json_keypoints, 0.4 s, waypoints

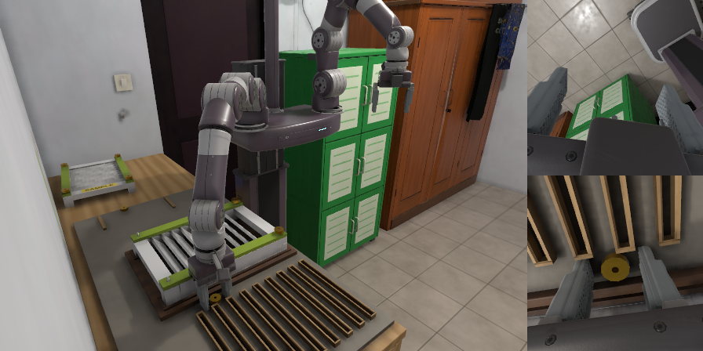R 425 -538 26, 0 0 -100, 1 -100 0, 47. L 327 209 354, 0 0 -100, -71 -70 0, 94. Base. Camera 982 -780 592, -75 53 -39, 58 81 -2
{"right": {"points": [425.2, -538.4, 145.8, 424.9, -504.5, 25.9, 425.2, -571.7, 25.8]}, "left": {"points": [327.2, 209.5, 473.9, 286.6, 169.1, 354.1, 367.6, 249.3, 353.8]}, "base": [0.0, 0.0, 0.000]}

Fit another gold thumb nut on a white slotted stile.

{"right": {"points": [424.8, -538.5, 146.0, 424.6, -524.8, 26.0, 424.7, -552.0, 26.0]}, "left": {"points": [327.5, 209.5, 473.8, 287.0, 169.0, 353.9, 368.0, 249.2, 353.7]}, "base": [-0.2, 0.0, 0.000]}
